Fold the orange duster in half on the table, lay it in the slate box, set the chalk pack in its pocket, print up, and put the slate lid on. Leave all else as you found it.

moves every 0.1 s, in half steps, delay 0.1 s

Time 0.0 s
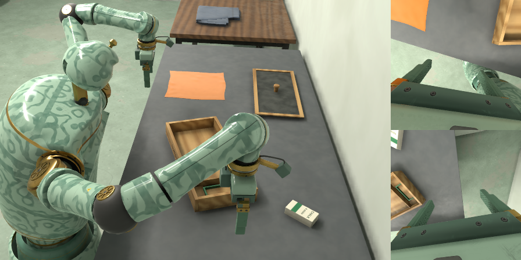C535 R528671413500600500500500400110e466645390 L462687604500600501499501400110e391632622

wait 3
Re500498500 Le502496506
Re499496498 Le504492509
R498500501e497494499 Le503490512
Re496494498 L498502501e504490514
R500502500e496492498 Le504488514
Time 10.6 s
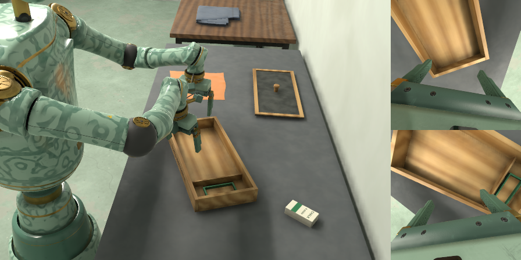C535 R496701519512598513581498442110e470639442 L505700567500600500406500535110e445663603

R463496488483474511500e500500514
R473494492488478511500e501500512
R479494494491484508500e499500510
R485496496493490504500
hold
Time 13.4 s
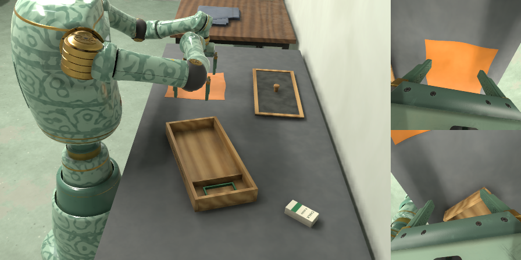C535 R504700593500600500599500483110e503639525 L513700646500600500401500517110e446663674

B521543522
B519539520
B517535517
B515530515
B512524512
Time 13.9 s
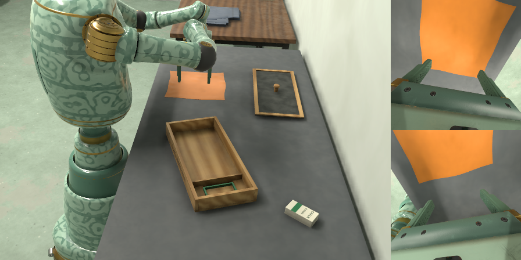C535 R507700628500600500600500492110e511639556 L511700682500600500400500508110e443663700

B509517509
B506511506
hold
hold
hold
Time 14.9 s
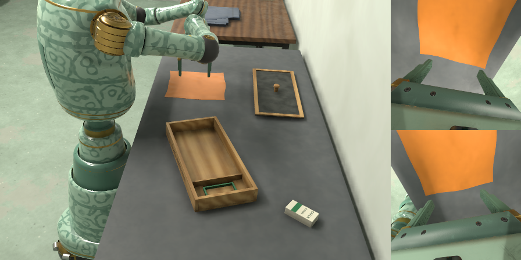C535 R507700640500600500600500495110e514639568 L510700694500600500400500505108e441663710

R494534499 L495538503
R494540499500498500480 L495540503500498500480
R496542498 L492542503
R496544498500500500497 L494544502500500500497
R496546498 L497550502
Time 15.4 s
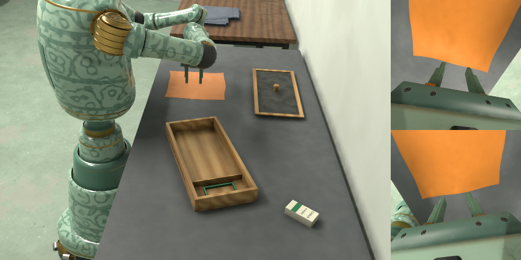C535 R507708640500600500600500496048e512645568 L509708695500600500400500504048e439668708

R497550499 L498552501
R498548501 L498548501
R500542500 L499542498
R499528498 L499528498
R499514498 L498514501
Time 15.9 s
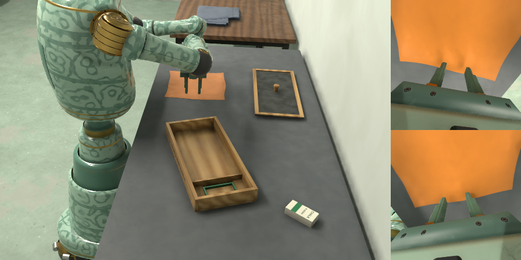C535 R506721639500600499600500495044e508652569 L508721695500600500400500505044e437673704

R500506500 L500506500
R500504500 L500506500
R500504500 L499506498
R499506498 L499506498
R497506499 L500506500
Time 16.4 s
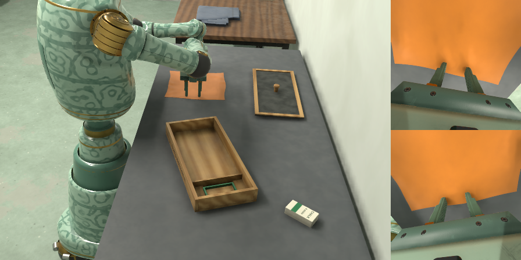C535 R506724639500600499600500495044e507654569 L508725695500600500400500505044e436673703

R498506501 L500504500
L500504500
R500502500
hold
hold
hold
R500504500
L500506500
R500506500
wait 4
R500506500500500500490 L500504500500498500490
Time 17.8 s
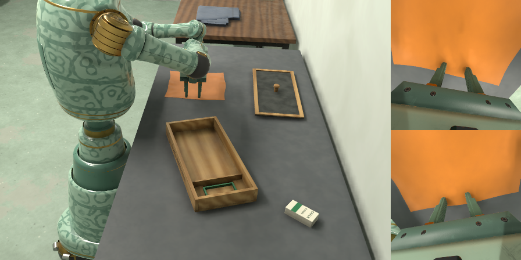C535 R506725639500600500600500495044e507654569 L508726695500600500400500505044e436674703

R503506501500500500490 L502504499500498500490
R503506501500500500490 L503504501500500500490
R504506499500500500490 L503504501500500500490
R504506499500500500490 L503504501500500500490
R504506499500500500490 L504504499500500500490
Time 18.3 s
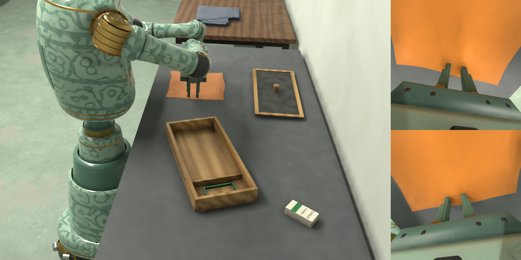C535 R506725639500600500600500496026e507654569 L509726695500600500400500504025e437674702

R504506499500500500491 L504506499500500500491
R504506499500500500492 L504504499500500500492
R503506501500500500495
L503504501500500500495
hold
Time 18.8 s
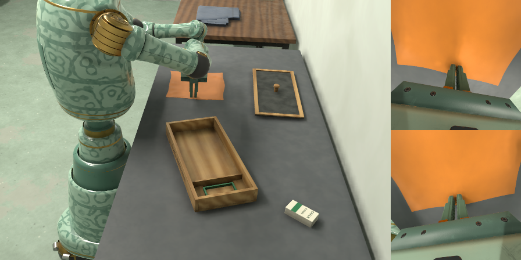C535 R507725639500600500600500496006e507654570 L509726695500600500400500504005e437673702

R502506499 L500504500
hold
hold
R500500500 L500500500
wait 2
L500500500
R500500500500500500540 L500502500500500500540
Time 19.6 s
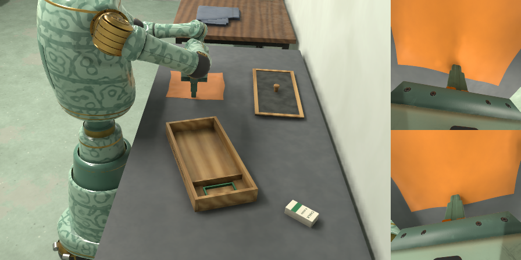C535 R507725639500600500600500496000e507654569 L510726695500600500400500504000e437673702

R500500500500500500540 L500500500500500500540
R500500500500500500540 L500500500500500500529
R500500500500500500514
hold
hold
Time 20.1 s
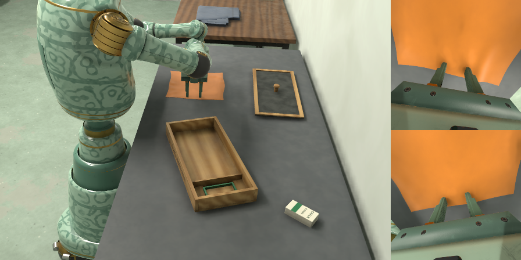C535 R507725639500600500600500496044e507654570 L510726695500600500400500504044e438673702

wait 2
R500486500 L500486500
R502470499 L498470501
R502450499 L498448501
R499436498 L499434498
R499438498 L500436500
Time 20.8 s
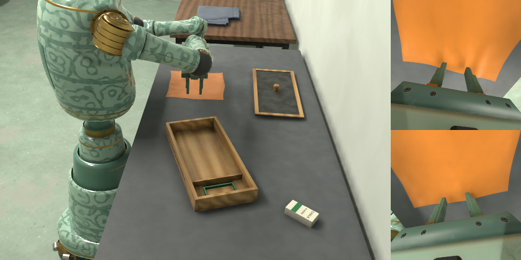C535 R507720639500600500600500496044e509651569 L509720695500600500400500504044e438672704

R499450498 L500450500498502501500
R500470500500500500500 L500470500
R500486500 L500486500
hold
L499498498
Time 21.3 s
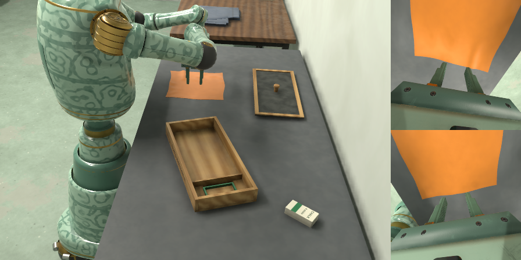C535 R507709639500600500600500496044e512645568 L510709695500600500400500505044e439667708

hold
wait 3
R498510501 L497510499
R494530502 L496530501
R491548501 L496548501
R492558503 L496558501502498499500
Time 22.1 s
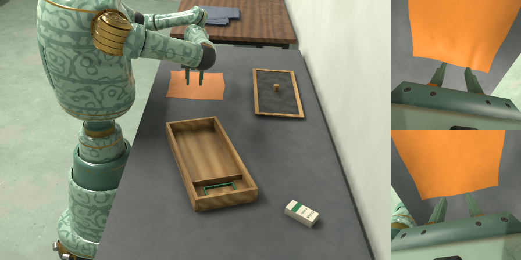C535 R507711639500600500600500496044e511646568 L509712695500600500400500505044e439668707

R494558502 L494560499
R497550499 L496552501
R499528498 L497536499
R500510500 L499518498
R498502501 L500508500
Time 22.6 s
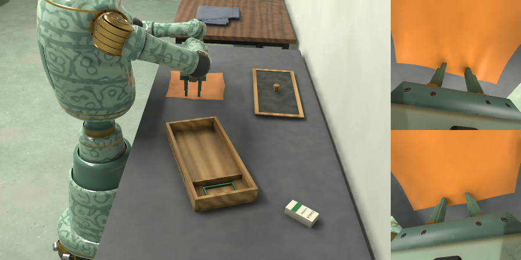C535 R506724640500600500600500496044e507654570 L508725696500600500400500504044e436673703

R500504500
R500506500
R500506500500502500500
R500506500
R500508500 L500504500
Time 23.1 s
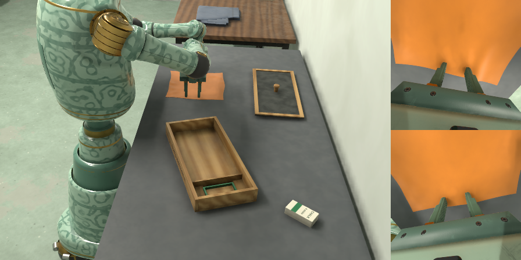C535 R506725640500600500600500495044e507654570 L508726696500600501400500504044e436673703

hold
hold
R500508500500500500490 L502504499498500501490
R503508501500500500490 L502504499498500501490
R504508499500500500490 L502504499499500498490
R504508499500502500490 L503504501500500500490
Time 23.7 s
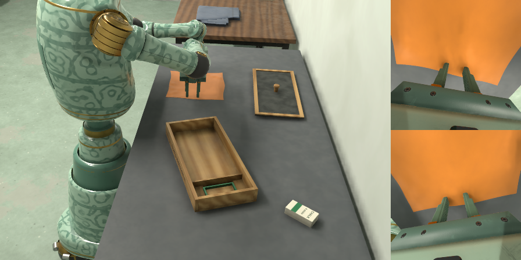C535 R506725640500600500600500496035e507654570 L509726695500600500400500504034e437673703

R504508499500502500490 L504504499500500500490
R504508499500500500490 L504504499500500500490
R504508499500500500490 L504504499500500500490
R504508499500500500491 L504504499500500500491
R504508499500500500493 L504504499499500498492
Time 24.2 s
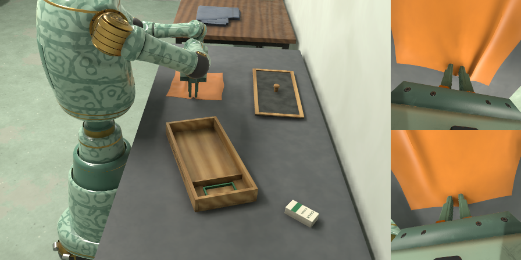C535 R506725640500600500600500495011e507654570 L509726695500600501400500504011e437673703

R504508499500500500494 L503504501499500498495
R503508498500500500495 L503504501500500500495
hold
hold
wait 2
R509490496 L508486502
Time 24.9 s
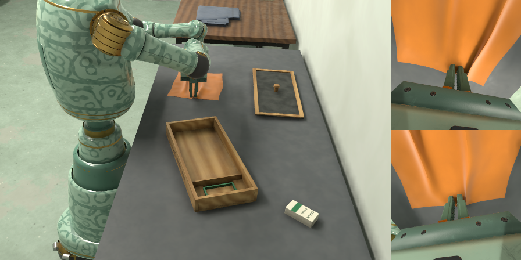C535 R507725640500600500600500495009e507654570 L509726695500600500400500504007e437673703

R517468496 L516466502
R526448495 L524444501
R528434496 L529430500500502500500
R537428497 L536426500
R544432497497500499500 L543430500
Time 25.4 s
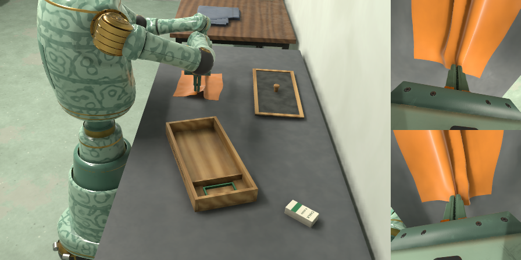C535 R511716640500600501600500495002e510649568 L514716695500600500400500505002e442669704

R554440495 L554436498
R559444494 L558440497
R562446495 L563442497
R559452494 L558450497501500497500
R537478497499500496500 L535476498501500494500
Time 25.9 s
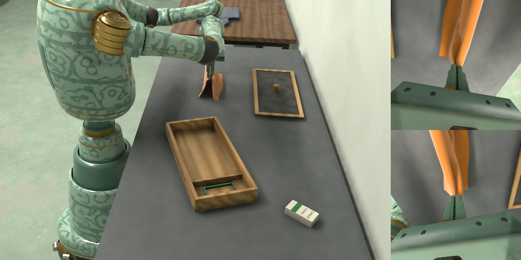C535 R525700639500600500600500495002e514639568 L528700694500600500400500505002e457658701

R506506498499500491500 L506506501501500490500
R477530501499500488500 L478528503499500488500
R460542501498500487500 L460540505501500487500
R450546500498500487500 L450546504500500486500e428554522
R448544501499500484500 L447544504500500486500
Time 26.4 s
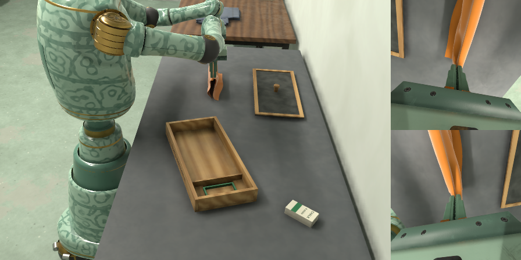C535 R526702639507600499600493495002e514640568 L529701694507600499400507505002e454661701

R446544502499500484500 L446542505499498484500
R446542502499500484500 L446544505499498484500
R445542501499500484500 L446544505500500486500
R445540501500500486500 L447540504500500486500
R447534499499500488500 L447534504501500487500
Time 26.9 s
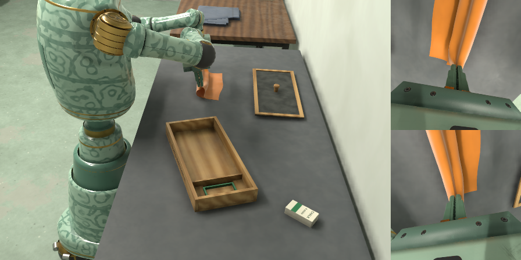C535 R513713640521598499598479495002e511645570 L515713695521598498402521504002e433672706

R448526501499500491500 L448524506501500490500
R452520501498500494500 L450520504501500494500
R455518501499500496500 L456516503501500494500
R471510500 L471510500
hold
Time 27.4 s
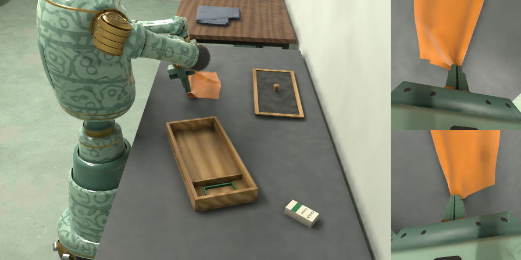C535 R500720640529596498596471495001e507650575 L503720696529596499404529505002e416675710

hold
R498500501
hold
R499498498500500500540 L500498500500500500540
R501498497500500500540 L500498500500500500540
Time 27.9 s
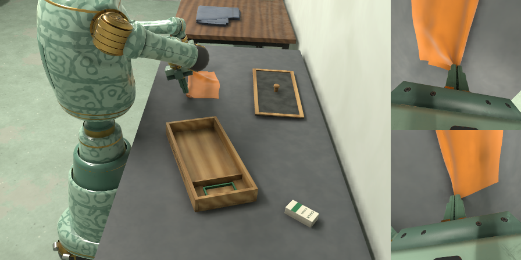C535 R499720640529596498595471495001e506650575 L501720696529596499405530505002e414674710

R502500499500500500540 L499500498500500500540
R500500500500500500529 L497500499500500500528
hold
hold
hold
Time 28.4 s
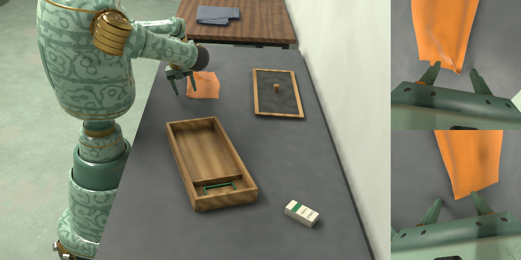C535 R499720640529596498595471495070e506650575 L501720696529596499405529505070e414674710

hold
R504500502501498512500 L501502497501498512500
R509502503502496525500 L501504497501496523500
R516504502502496532500 L502504499501496533500
R516508499502496535500 L501506497500496536500
R510516501502496528500 L501514497502496528500
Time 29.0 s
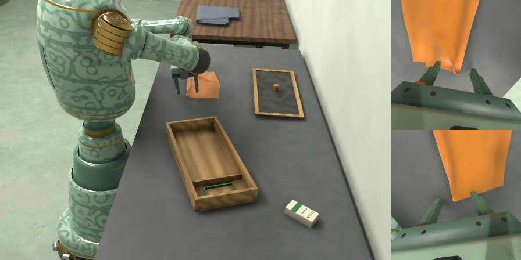C535 R501721640512599500599488498070e507651572 L502721696512599500401512502070e422673709

R506524501501498519500 L499524498502498518500
R496520501 L492522498499500510500
R488512501 L486512500499500503500
R481506501 L481504501
R476504499 L477502501
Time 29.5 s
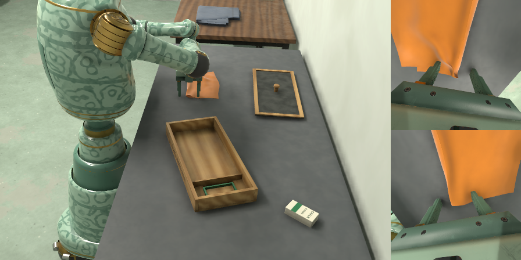C535 R502725641500600500600500499070e506654571 L500725696500600500400500501071e429673707

R473504499 L476502499
R476502499 L478502500
R483502499 L486502500
hold
L497502499
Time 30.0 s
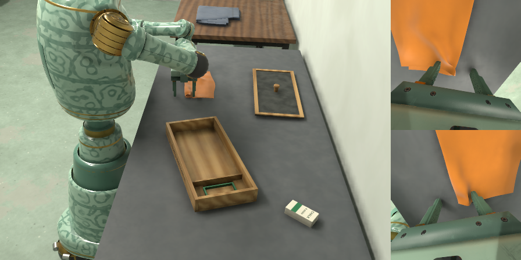C535 R497725641501600500600499499070e506655571 L496726696501600500400501501071e424673709

L497502499
R496502498 L496500501
R492494498499500503500 L491494501499500503500
R486488500 L485486503
R477488501499498503500 L474486505e481498508
R466494499 L465494502501500502500
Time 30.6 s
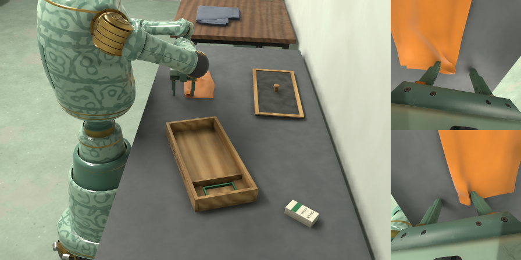C535 R495724641500600500600500499070e506654571 L494724696500600500400500501070e423672711

R458498499 L460498501
R460496501 L460496501
R467488501 L466488499
R478478500500500500495 L476478499498500501495
R506472498 L507472500
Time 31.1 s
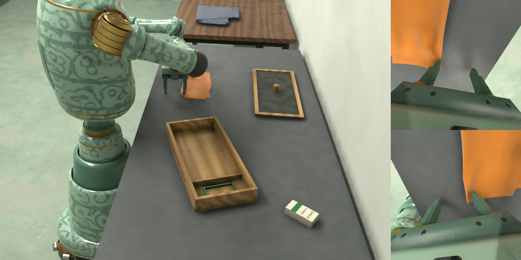C535 R486722641499600500600501500070e505654573 L484723696499600500400499501070e415671714

R535472498500500500496 L535474498500500500490
R548482499 L549482498
R548494499 L547492498
R531498499 L531498499
R513498498
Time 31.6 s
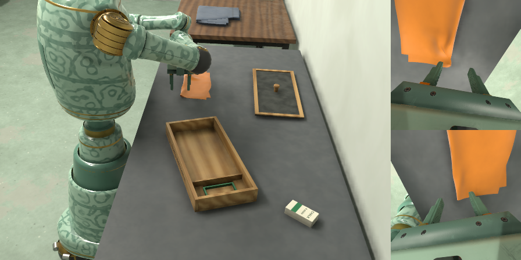C535 R493717641499600500600501500061e508651571 L492718696499600500400499501060e422669714

L503498501
R500500500
hold
hold
R497514499500502500508
R496530498501502497509
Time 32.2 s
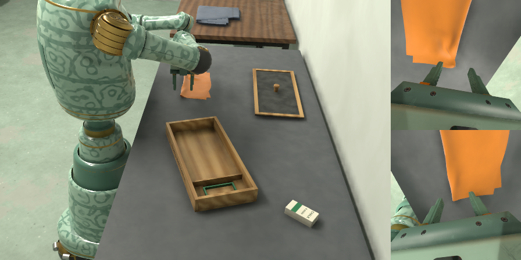C535 R495717641499600500600501500061e508650571 L494718696499600500400499501060e424669713

R496538498
R499534498
R509522499
R519510499
R523504499
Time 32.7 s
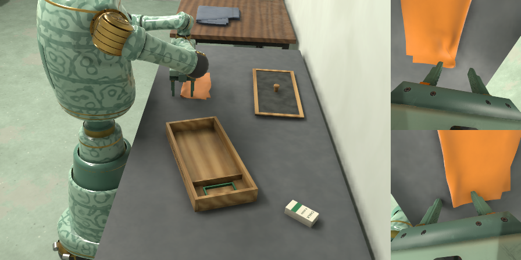C535 R495725641500600500600500499069e506655571 L494718696499600500400499501060e424669713

R526504499
R528502498
R527500497
R518486498
R506472498500500500488
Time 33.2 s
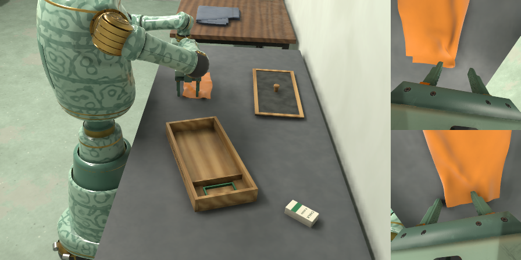C535 R501725641501600500600499499069e506654570 L494718696499600500400499501060e424669713

R491462501
R481464501
R483476499
R492490498
hold
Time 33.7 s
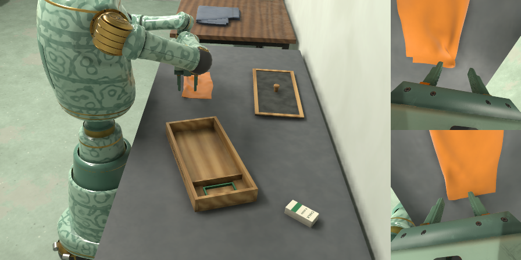C535 R500718641501600500600499499057e509650570 L494717696499600500400499501060e424669713

hold
R489504502501500502491 L508506497500500500490
R480512506501500502487 L515514497499500498484
R480524506 L518526498
R485534503 L513534498
